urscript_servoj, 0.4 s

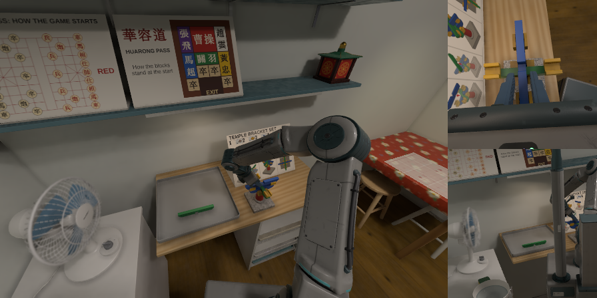R joints 23 41 56 115 -76 77 -39, 539 26 159, 23 -57 -79, -93 -37 0, 24. Torso joints 550. Base. Camera 11 155 746, 80 5 -60, 6 -100 0
servoj([0.3985, 0.7193, 0.9738, 1.9991, -1.3284, 1.3396, -0.6781])
rq_move(200)
set_torso([0.550])
set_base([0.000, 0.000, 0.0000])

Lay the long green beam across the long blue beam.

servoj([0.4661, 0.6294, 1.0752, 2.0625, -1.3496, 1.2770, -0.8306])
set_base([0.000, 0.000, 0.0001])
